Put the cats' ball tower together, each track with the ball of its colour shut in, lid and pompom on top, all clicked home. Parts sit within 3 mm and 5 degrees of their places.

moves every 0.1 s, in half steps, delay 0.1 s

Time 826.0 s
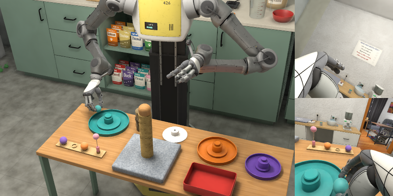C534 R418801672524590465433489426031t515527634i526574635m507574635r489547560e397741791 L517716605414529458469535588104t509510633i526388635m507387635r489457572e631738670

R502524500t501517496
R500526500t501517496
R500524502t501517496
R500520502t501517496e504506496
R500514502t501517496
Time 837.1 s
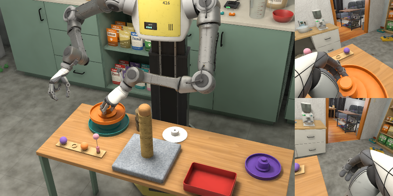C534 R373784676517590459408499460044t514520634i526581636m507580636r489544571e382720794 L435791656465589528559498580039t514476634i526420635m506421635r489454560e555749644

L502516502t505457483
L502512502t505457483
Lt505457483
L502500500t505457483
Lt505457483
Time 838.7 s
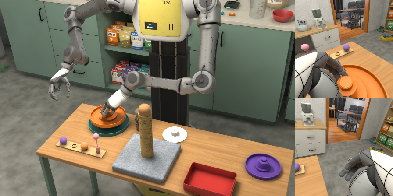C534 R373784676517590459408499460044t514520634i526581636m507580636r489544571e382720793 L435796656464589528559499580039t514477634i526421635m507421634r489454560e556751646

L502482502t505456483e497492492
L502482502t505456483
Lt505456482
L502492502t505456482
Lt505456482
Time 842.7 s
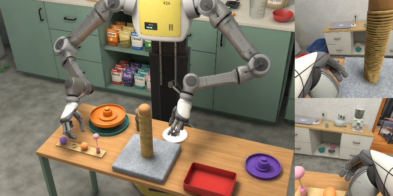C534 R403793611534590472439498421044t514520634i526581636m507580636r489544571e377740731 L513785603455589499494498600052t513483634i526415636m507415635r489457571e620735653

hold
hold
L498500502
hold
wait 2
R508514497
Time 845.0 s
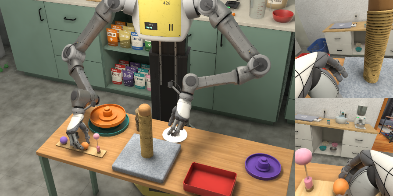C534 R408808607534590472439498421034t514524634i526574636m507573636r489544571e386749727 L513785603455589498493498600052t513483634i526415636m507415635r489457571e620735653

R500496502t501517496i499493498m500495497r500500497
R500480502t501515497r500500497e486486495
R503464508t501515497i499491498m499493498r500500497
R507456532t501515497r500500497
R511456559498502502500t501515497r500500497
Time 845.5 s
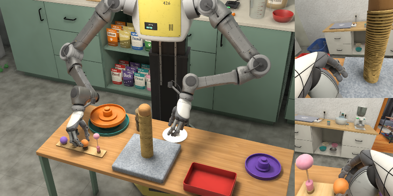C534 R409803608534590472439498421031t515526634i526573635m507574635r489544567e384747727 L513785603455589499493498600052t513483634i526415636m507415635r489457571e620735653

R517456583t501517496i499491498m500492498r500501497
R519456599498502502500t501517496r500501497e485486582
R519460601498504504500t501517496r500501497e487482585
R519464599498504504500t501517496r500501497e495484585
R523470602498504504500t501517496e504486588
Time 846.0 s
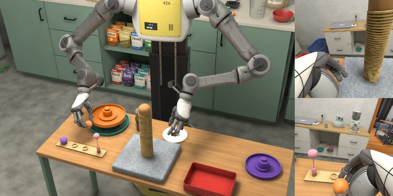C534 R413792632530590469437494423031t515526634i526573636m507573635r489545562e380744747 L513785603455589498493498600052t513483634i526415636m507415635r489457571e620735653

R527478608498504504500t501517496r500501499e512486593
R529482608498504502500t501517496r500501499e521486599
R529486608498504502500t501517496e527484598
R527494598498502504500t501517496e528482592
R521502582498502502500t501517496e527482578
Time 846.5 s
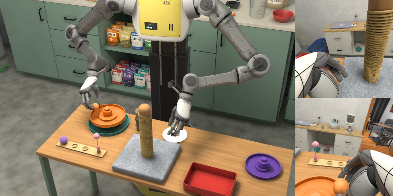C534 R419786660525590466434490426031t515526634i526573636m507573635r489547560e384740773 L513785603455589499493498600052t513483634i526415636m507415635r489457571e620735653

R515510553t501517496
R508516523t501517496
R503512506t501517496
Rt501517496
Rt501517496
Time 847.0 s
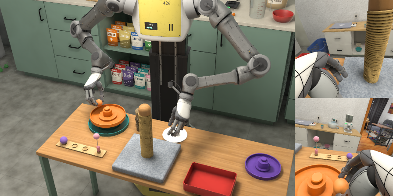C534 R421789669525590465433490426031t515526634i526573636m507573635r489547560e389738785 L513785603455589498493498600052t513483634i526415636m507415635r489457571e620735652

Rt501517496
R500500504t501517496
R500510504t501517496
R498522504t501517496
R498526504t501517496
R498526504t501517496
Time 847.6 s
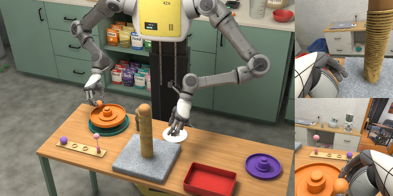C534 R421791670525590465434490426031t515526634i526573636m507573635r489547560e390738786 L513785603455589498493498600052t513483634i526415636m507415635r489457571e620736652

R500524502t501517496
R500518502t501517496
R500508502t501517496
Rt501517496
Rt500517496
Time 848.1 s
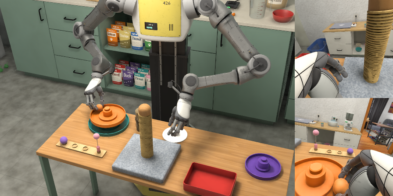C534 R421797670525590465434490426031t515526634i526573636m507573635r489547560e393740787 L513785603455589498493498600052t513483634i526415636m507415635r489457571e620736652

Rt500517496
Rt500513497i499493498m500494498 L504498502
R500500502t500504499i500498499m500498499 L522498496500498500500
R500502502t500499500i500501500m500501500 L545498492500494500500
R502500502 L573498486498490500500e548472524
R502494502i500501500m500501500 L593500480498486500500e559464533
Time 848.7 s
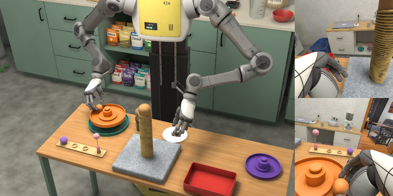C534 R421797670525590465434490426034t514524634i526574635m507574636r489547560e393740787 L520785602455589497490498600052t513483634i526415636m507415635r489457571e623734654

R502478502t500499500i500501500m500501500e485490493 L602500475498482502500e560464539
R500462500t500497500i500503500m500503500 L604502477498480502500e556466541
R496454498t499495500i500506500m500506500r500499503 L602504477498478502500e550466540
R489454493t499497500r500499505 L600504475498476502500
R468462477t500499500r500499506 L602504475498476500500
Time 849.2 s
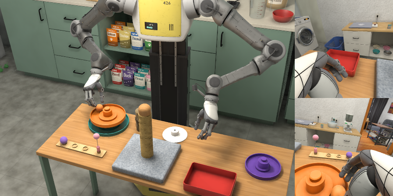C534 R420789670525590465433490426043t514521634i526579636m507580636r489546562e390737786 L547786595455588488473500596052t513483634i526415636m507415635r489457571e639724664

R446474458502502498500i499500500r500499506 L604502477498476500500e535470535
R431484446r500499505 L604502477498474502500e533466531
R425492440502502498500r500499504 L602504475498474502500
R424498436502502496500e457474441 L602504475498474500500
R426504434502502496500e461480439 L604504477498474500500
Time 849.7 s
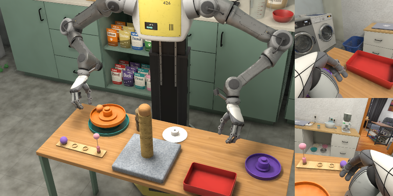C534 R404785656527590466433493427045t514520634i525580636m507581636r489544570e378731776 L575787587457587476451500587052t513483634i526415636m507415635r489457571e648716674

R428508430502502498500e468488434 L604504477498476500500
R432508428502502498500e476494434 L602506475498476500500
R432506428502504496500e478492434 L604506473498476500500
R432508432e480492435 L602508473498480502500
R436510437500502498500 L596508474498482500500
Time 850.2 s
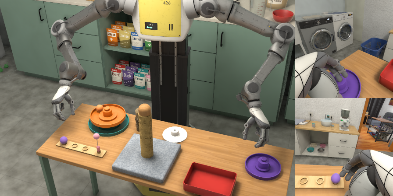C534 R383787634530590468431497428045t514520634i525580636m507581636r489544571e368726755 L607789578463586466432500573052t513483634i526415636m507415635r489457571e653709681

R445510445 L584508477498484500500
R465514463500502500500 L557510483500490500500
R486516479 L529512489
L512508495498498498500
R500502500
